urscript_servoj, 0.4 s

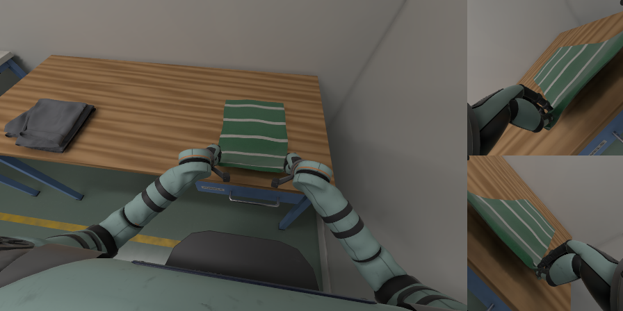R joints 11 21 -34 117 25 -94 69, 409 -124 902, 9 1 -100, 100 3 9, 0, tips 15 38 103, 17 49 106, 4 42 102. L joints 11 21 -35 118 24 -95 71, 408 122 903, 9 0 -100, -100 3 -9, 0, tips 13 -38 102, 20 -49 105, 3 -48 105. Torso joints 353. Base. Head 8 55. Camera 79 10 1470, 54 8 -84, 14 -99 0
servoj([0.1843, 0.3629, -0.5857, 2.0499, 0.4287, -1.6454, 1.2038]) # right
rq_move(255) # right
set_thumb([0.015, 0.038, 0.103]) # right
set_index([0.017, 0.049, 0.106]) # right
set_middle([0.004, 0.042, 0.102]) # right
servoj([0.1964, 0.3745, -0.6106, 2.0558, 0.4251, -1.6607, 1.2363]) # left
rq_move(255) # left
set_thumb([0.013, -0.038, 0.102]) # left
set_index([0.020, -0.049, 0.105]) # left
set_middle([0.003, -0.048, 0.105]) # left
set_torso([0.353])
set_base([0.000, 0.000, 0.0000])
set_head([0.1405, 0.9616])

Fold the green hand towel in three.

servoj([0.1866, 0.3056, -0.5242, 2.1562, 0.5314, -1.8501, 1.2057]) # right
set_thumb([0.017, 0.062, 0.088]) # right
set_index([0.017, 0.027, 0.095]) # right
set_middle([0.004, 0.038, 0.100]) # right
servoj([0.2056, 0.3270, -0.5512, 2.1571, 0.5404, -1.8644, 1.2457]) # left
set_thumb([0.016, -0.060, 0.089]) # left
set_index([0.016, -0.029, 0.095]) # left
set_middle([0.004, -0.038, 0.100]) # left
